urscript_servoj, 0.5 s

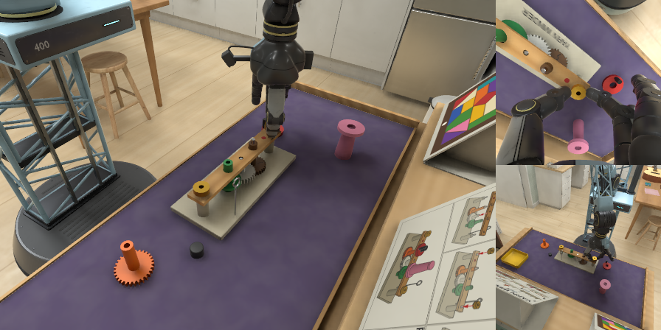R joints 20 41 35 106 -33 43 -87, 705 70 904, 1 0 -100, -50 87 0, 24, tips 0 -25 175, 30 99 175, 0 23 178, -30 105 172. Torso joints 492. Camera 934 -464 1277, -35 67 -65, 87 49 4
servoj([0.3469, 0.7076, 0.6062, 1.8472, -0.5701, 0.7582, -1.5216])
rq_move(214)
set_thumb([0.000, -0.025, 0.175])
set_index([0.030, 0.099, 0.175])
set_middle([0.000, 0.023, 0.178])
set_ring([-0.030, 0.105, 0.172])
set_torso([0.492])

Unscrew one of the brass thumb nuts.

servoj([0.2589, 0.6754, 0.4830, 1.8453, -0.4527, 0.7247, -1.0488])
rq_move(206)
set_thumb([0.000, -0.027, 0.175])
set_index([0.030, 0.100, 0.175])
set_middle([0.000, 0.025, 0.177])
set_ring([-0.030, 0.107, 0.172])
